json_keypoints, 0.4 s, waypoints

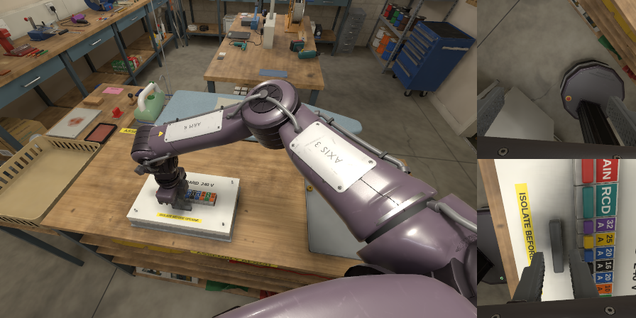R 522 38 985, 0 0 -100, 87 -49 0, 25. L 367 431 1220, 0 0 -100, 22 -98 0, 110. Base. Head -21 49. Camera 129 -24 1597, 61 -23 -75, -35 -94 0
{"right": {"points": [521.6, 38.1, 1105.5, 502.3, 49.1, 985.4, 541.8, 26.6, 985.6]}, "left": {"points": [366.9, 431.7, 1340.1, 380.8, 368.0, 1220.2, 352.5, 494.9, 1220.0]}, "base": [0.0, 0.0, 0.000], "head": [-0.359, 0.850]}

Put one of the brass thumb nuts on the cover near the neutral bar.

{"right": {"points": [521.9, 38.3, 1105.1, 502.5, 49.1, 985.0, 542.0, 26.6, 985.2]}, "left": {"points": [367.5, 432.0, 1339.8, 381.4, 368.4, 1219.9, 353.1, 495.3, 1219.7]}, "base": [-0.2, -0.4, -0.003]}
